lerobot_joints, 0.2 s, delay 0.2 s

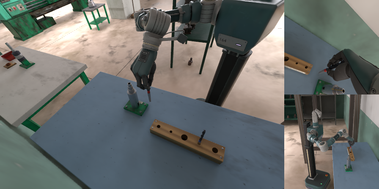R joints 89 38 -72 104 65 -82 48, 583 -44 1064, 1 0 -100, 96 28 1, 4, tips 15 38 124, 23 56 125, 6 56 125, -10 43 56, -22 41 51. Torso joints 662. Base. Camera 788 265 1431, -32 -58 -75, -79 60 -13
{"j1.pos": 89.1, "j2.pos": 37.6, "j3.pos": -72.2, "j4.pos": 103.8, "j5.pos": 64.8, "j6.pos": -81.8, "j7.pos": 48.0, "grip.pos": 4, "thumb_x.pos": 15.5, "thumb_y.pos": 37.5, "thumb_z.pos": 124.0, "index_x.pos": 23.5, "index_y.pos": 55.9, "index_z.pos": 125.1, "middle_x.pos": 6.3, "middle_y.pos": 56.3, "middle_z.pos": 125.1, "ring_x.pos": -10.2, "ring_y.pos": 43.0, "ring_z.pos": 55.9, "little_x.pos": -21.8, "little_y.pos": 41.4, "little_z.pos": 51.3, "t1.pos": 662.5, "forward.pos": 0.0, "left.pos": 0.0, "turn_left.pos": 0.0}

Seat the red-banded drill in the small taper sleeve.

{"j1.pos": 94.6, "j2.pos": 43.6, "j3.pos": -71.1, "j4.pos": 102.3, "j5.pos": 65.8, "j6.pos": -89.8, "j7.pos": 54.9, "grip.pos": 0, "thumb_x.pos": 15.7, "thumb_y.pos": 45.7, "thumb_z.pos": 121.4, "index_x.pos": 23.0, "index_y.pos": 52.4, "index_z.pos": 123.6, "middle_x.pos": 6.0, "middle_y.pos": 52.4, "middle_z.pos": 122.4, "ring_x.pos": -10.3, "ring_y.pos": 43.6, "ring_z.pos": 55.5, "little_x.pos": -21.1, "little_y.pos": 40.5, "little_z.pos": 51.9, "t1.pos": 661.7, "forward.pos": 0.0, "left.pos": -0.1, "turn_left.pos": 0.0}
